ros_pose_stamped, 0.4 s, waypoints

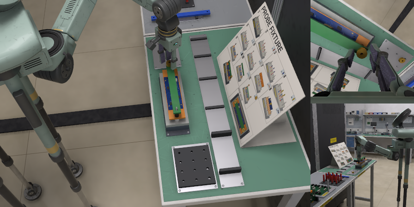R 608 -136 929, 1 0 -100, -13 99 0, 38. Camera 201 -952 1918, 23 55 -81, 89 -45 -6
pose: {position: {x: 0.6084, y: -0.1363, z: 0.9286}, orientation: {x: -0.066, y: 0.998, z: 0.001, w: 0.003}}
gripper: {position: 0.0382}

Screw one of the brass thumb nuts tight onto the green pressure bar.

pose: {position: {x: 0.6086, y: -0.1369, z: 0.9288}, orientation: {x: -0.500, y: 0.866, z: -0.002, w: 0.000}}
